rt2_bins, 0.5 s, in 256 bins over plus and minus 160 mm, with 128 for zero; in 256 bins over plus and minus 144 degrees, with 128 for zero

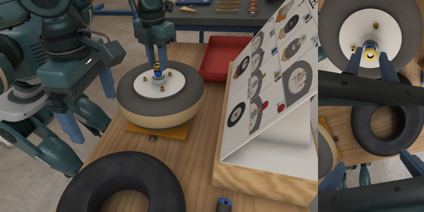R 457 -297 266, 1 -1 -100, 0 -100 1, 110. L 479 -12 203, 0 -1 -100, 89 -46 0, 35. Base. Camera 685 -541 529, -29 70 -65, 95 30 -10

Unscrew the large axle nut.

0 128 128 128 128 128 128 0 128 128 128 128 128 81 174 128 128 128
